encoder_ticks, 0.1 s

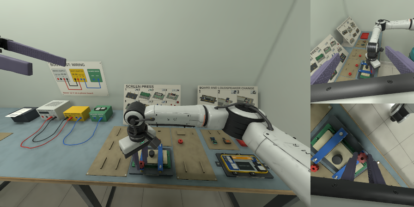R joints 88 11 -90 90 -92 90 -131, 435 12 65, 0 0 -100, -51 86 0, 26. L joints 93 58 -46 79 -42 91 -37, 462 217 471, 12 -92 -38, -99 -14 3, 128. Torso joints 363. Base. Camera 160 -12 507, 87 -12 -48, -13 -99 0
3054,2170,1024,3070,1006,3068,553,26,3105,2708,1527,2942,1566,3080,1624,128,363,0,0,2048

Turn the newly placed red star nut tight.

3051,2170,1027,3070,1003,3071,861,20,3106,2708,1527,2942,1566,3080,1624,128,363,0,0,2048
